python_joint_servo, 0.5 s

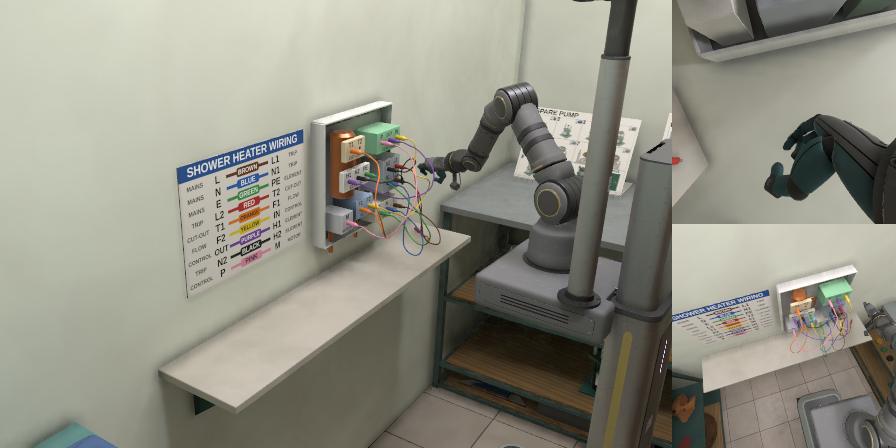R joints 16 36 -19 104 -36 -34 2, 583 -270 189, 44 -47 -77, 90 21 39, 12, tips 14 22 91, 14 57 91, 5 36 62. Torso joints 589. Base. Camera -478 1497 835, 59 -72 -37, -77 -63 1
arm.servo_j([0.274, 0.623, -0.338, 1.817, -0.628, -0.588, 0.034])
arm.gripper.move(0.012)
arm.move_thumb(0.014, 0.022, 0.091)
arm.move_index(0.014, 0.057, 0.091)
arm.move_middle(0.005, 0.036, 0.062)
torso.move(0.589)
base.move(0.000, 0.000, 0.000)

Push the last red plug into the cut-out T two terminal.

arm.servo_j([0.406, 0.876, -0.302, 1.524, -1.212, -0.748, 0.214])
arm.move_index(0.014, 0.056, 0.091)
